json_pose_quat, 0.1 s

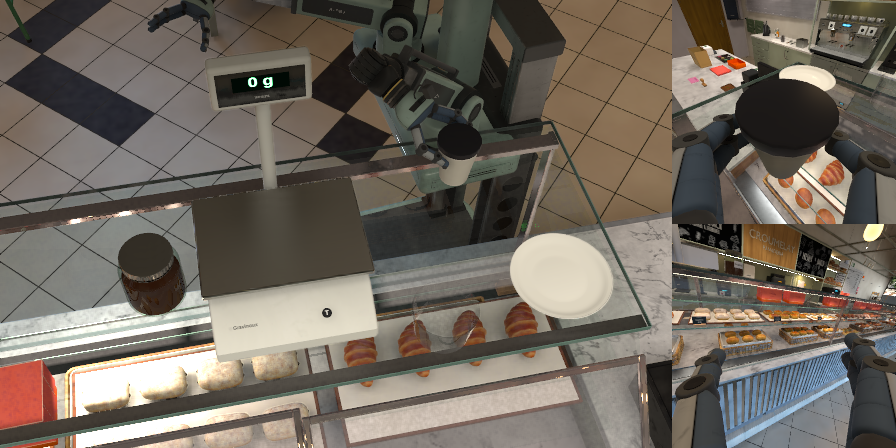R 658 -201 1251, 62 78 -7, 78 -59 21, 126, tips 0 -75 146, 12 74 147, -12 74 147. L 196 521 1428, -53 74 -40, 82 58 0, 71, tips 0 46 145, 12 -44 147, -12 -41 147. Camera 765 1555 2711, -17 -57 -80, -96 29 0
{"right": {"position": [0.658, -0.201, 1.251], "rotation": [0.230, -0.620, -0.388, -0.642], "gripper": 0.126, "thumb": [0.000, -0.075, 0.146], "index": [0.012, 0.074, 0.147], "middle": [-0.012, 0.074, 0.147]}, "left": {"position": [0.196, 0.521, 1.428], "rotation": [0.485, -0.385, -0.744, -0.249], "gripper": 0.071, "thumb": [0.000, 0.046, 0.145], "index": [0.012, -0.044, 0.147], "middle": [-0.012, -0.041, 0.147]}}

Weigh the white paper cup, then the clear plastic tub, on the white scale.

{"left": {"position": [0.200, 0.524, 1.432], "rotation": [0.483, -0.391, -0.741, -0.254], "gripper": 0.056, "thumb": [0.000, 0.037, 0.145], "index": [0.012, -0.037, 0.146], "middle": [-0.012, -0.034, 0.146]}}
